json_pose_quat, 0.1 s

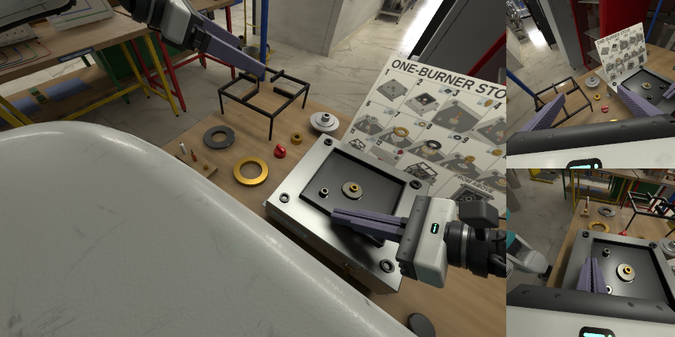R 366 3 911, 0 78 -63, 100 1 1, 2. L 457 337 1114, 73 -39 -56, -47 -88 0, 128. Base. Camera 127 46 1301, 46 37 -81, 63 -78 0
{"right": {"position": [0.366, 0.003, 0.911], "rotation": [0.302, -0.633, -0.643, -0.308], "gripper": 0.002}, "left": {"position": [0.457, 0.337, 1.114], "rotation": [0.116, 0.856, -0.213, 0.456], "gripper": 0.128}, "base": [0.000, 0.000, 0.000]}

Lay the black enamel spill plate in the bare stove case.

{"right": {"gripper": 0.019}, "left": {"position": [0.456, 0.337, 1.114]}}
